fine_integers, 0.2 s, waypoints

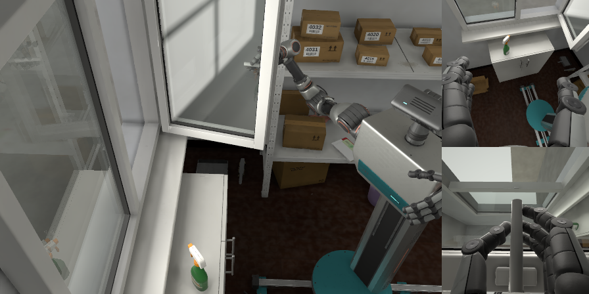R 325 -650 1400, 98 20 1, 3 -8 -100, 8, tips 0 -14 145, 23 18 149, 0 12 147, -23 11 147. L 386 239 1531, 53 -59 -61, -75 -66 -1, 126, tips 0 76 145, 23 -74 147, 0 -74 147, -23 -74 147. Camera 1136 580 2341, -34 -63 -70, -88 47 0
32529,-65008,139994,-13394,10054,-11269,775,0,-1372,14509,2303,1816,14878,0,1173,14693,-2303,1137,14671,38578,23861,153132,23047,-10554,11488,12610,0,7575,14485,2303,-7409,14652,0,-7409,14652,-2303,-7409,14652

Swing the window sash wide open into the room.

32610,-64905,140159,-13377,10092,-11374,3179,0,-2672,14509,2303,2116,14477,0,2473,14693,-2303,2537,14671,38548,23966,153114,23093,-10485,11514,12610,0,7575,14485,2303,-7410,14652,0,-7410,14652,-2303,-7410,14652
